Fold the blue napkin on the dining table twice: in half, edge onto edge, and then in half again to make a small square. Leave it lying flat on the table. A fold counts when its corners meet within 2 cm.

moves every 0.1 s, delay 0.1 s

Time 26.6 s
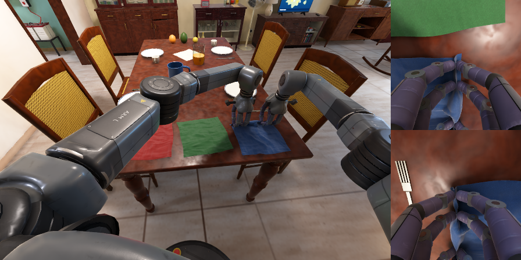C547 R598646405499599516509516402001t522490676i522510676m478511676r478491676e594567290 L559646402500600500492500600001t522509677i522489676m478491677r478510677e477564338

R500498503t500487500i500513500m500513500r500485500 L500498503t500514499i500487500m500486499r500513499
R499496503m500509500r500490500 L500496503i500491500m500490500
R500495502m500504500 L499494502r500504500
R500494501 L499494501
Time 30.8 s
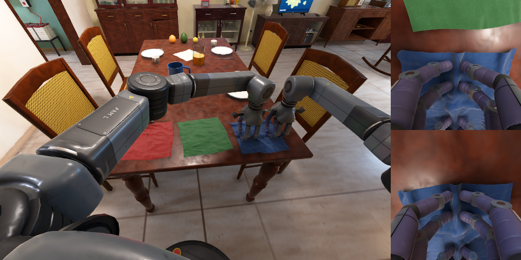C547 R601648385500600501509501400009t522487676i522515676m478516675r478486676e610567280 L565647382500600501491499600011t522515675i522485675m478486675r478514675e469562341

R500504500t500505500i500495500m500496500 Lt500496501i500503501m500504501r500496501
Rt500505500i500496500m500496500r500504500 Lt500496500i500503500m500504500r500496500
Rt500505500i500495500m500496500r500504500 Lt500495500i500505500m500505500r500495500
Rt500501499i500499500m500496500r500505500 Lt500494500m500505500r500494500
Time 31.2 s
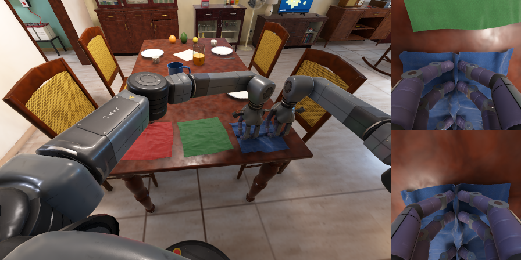C547 R601648385501600501509501400003t522490677i522512676m478511675r478490676e610567280 L565647382500600501491499600006t522511676i522486676m478490676r478510676e469562341

R501503500m500496500 Lt500499500i500501500m500505500
Rt500500499m500496500r500505500 Lm500507499r500493499
R500504500m500495500r500506500 L500505500t500495498i500505498m500505498r500495498
Ri500498499m500498499r500503499 L499504500t500491496i500510496m500510495r500490495
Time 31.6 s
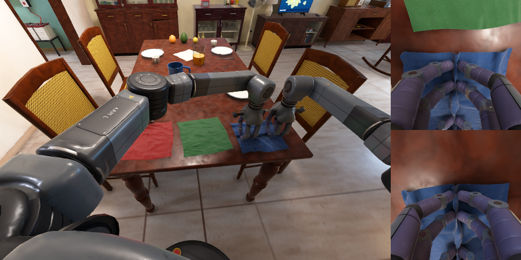C547 R601647385500600501509501400004t522489676i522512676m478510677r478492677e610567280 L565647382501600501491499600006t522511677i522486677m478490677r478509677e469562341

Rt500505498i500492497m500492497r500508496 Lt500488495i500515494m500515493r500485493
Rt500509496i500487495m500487494r500513493 L500504500t500488495i500517493m500517492r500483492
R500503499t500511496i500485494m500484493r500516493
hold
R501503500
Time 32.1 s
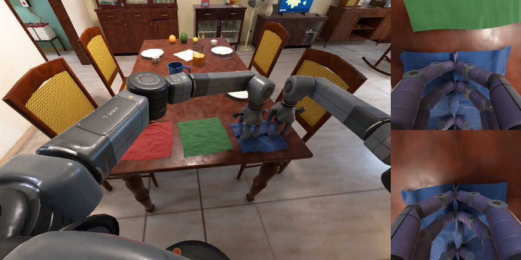C547 R601648385500600501509501400000t522491676i522510676m478510676r478492676e610567280 L565647382501600501491499600000t522506676i522488676m478490677r478509677e468562341

L499504500
Rr500516493
R500502500 L500503500
R500497500 L500498500
R500489500502500499500 L499490501
R500478501503500499500 L499478502
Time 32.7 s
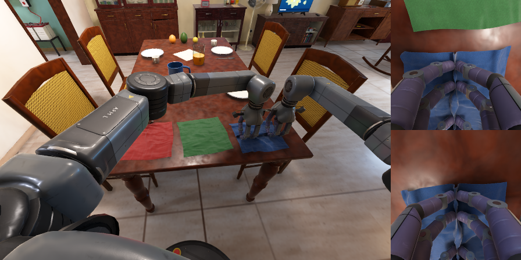C547 R601646385500600502510502400000t522491676i522510676m478510676r478492676e611566279 L564646381500600500491500600000t522506676i522488676m478490677r478509677e468561340

R500469502503500499500 L499468503
R498463507503500500500 L499463507
R498461513502500500500 L498462513
R498463519502500499500 L498464520
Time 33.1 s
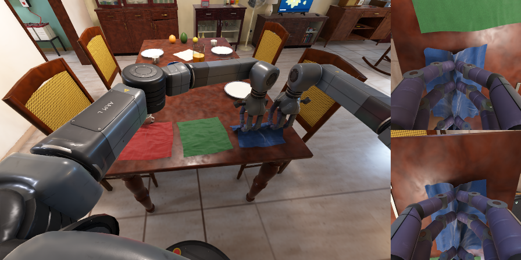C547 R600631388501600506509506401000t522491676i522510676m478510676r478492676e612560279 L564630385500600501491500600000t522506676i522488676m478490677r478509677e468555341

R497468524502500499500 L498468525
R497475527503500499500 L497476527
R496483527 L497483527
R497491523503500499500 L497492524500499500500
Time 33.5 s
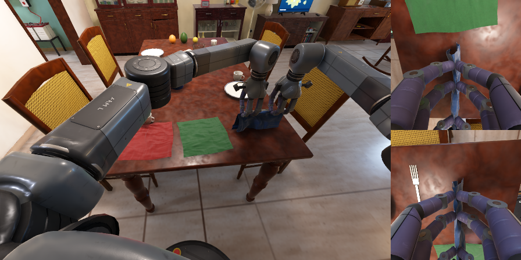C547 R599619399502600509510509401000t522491676i522510676m478510676r478492676e601555288 L563619396500600500491500600000t522506676i522488676m478490677r478509677e473551339

R498497518503500499500 L498497518
R500499510 L499499509
hold
hold
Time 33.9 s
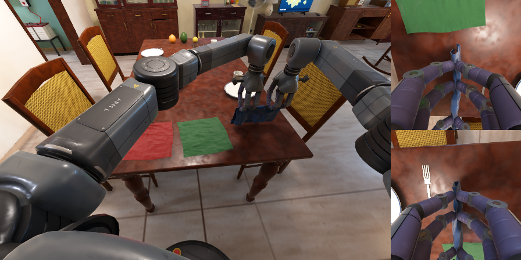C547 R599619404503599511510511401000t522491676i522510676m478510676r478492676e594554291 L562618401500600500490500600000t522506676i522488676m478490677r478509677e477551338

R500500499501500500500
hold
hold
hold
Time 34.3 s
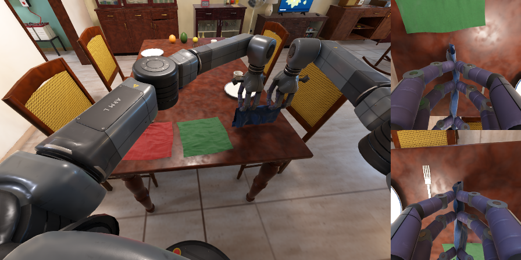C547 R599619404503599512510512401000t522491676i522510676m478510676r478492676e596554290 L562618401500600500490500599000t522506676i522488676m478490677r478509677e477551338

L500500500
hold
R500500500
hold
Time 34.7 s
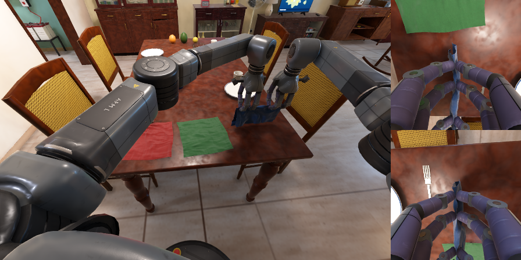C547 R599619404503599512510512401000t522491676i522510676m478510676r478492676e596554290 L562618401500600500490500599000t522506676i522488676m478490677r478509677e477551338

hold
hold
hold
hold
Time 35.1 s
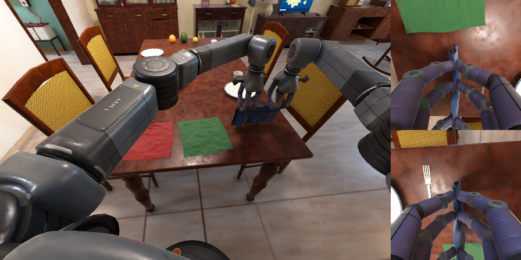C547 R599619404503599512510512401000t522491676i522510676m478510676r478492676e595554290 L562618401500600500490500600000t522506676i522488676m478490677r478509677e477551338

R501502494499500500500 L501503493
R502506487 L501506486
R502509481498500500500 L502509480
R503512477498500501500 L502511476
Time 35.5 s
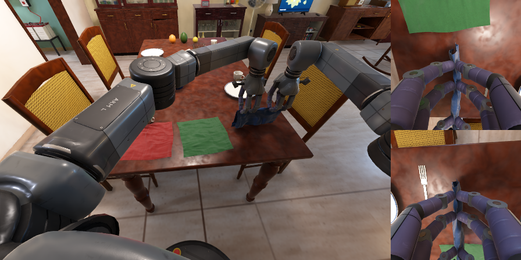C547 R599621399503599510510510401000t522491676i522510676m478510676r478492676e602556286 L563621396500600500490500600000t522506676i522488676m478490677r478509677e473552339

R503515474498500501500 L502514474
R504517472497500501500 L503516474
R503518473 L503518473
R503520474498500501500 L503519473
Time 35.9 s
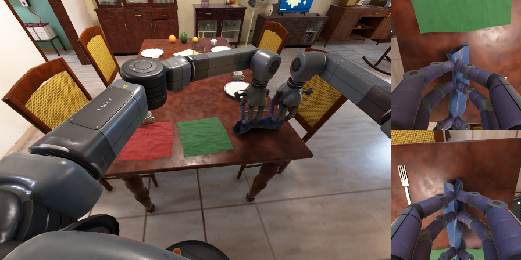C547 R601628388502600508510508401000t522491676i522510676m478510676r478492676e614559278 L564628384500600501490500600000t522506676i522488676m478490677r478509677e467554341

R503520474497500501500 L502520473
R503519474497500501500 L503520473
R503520473497500501500 L503519474
R503519474 L502518474
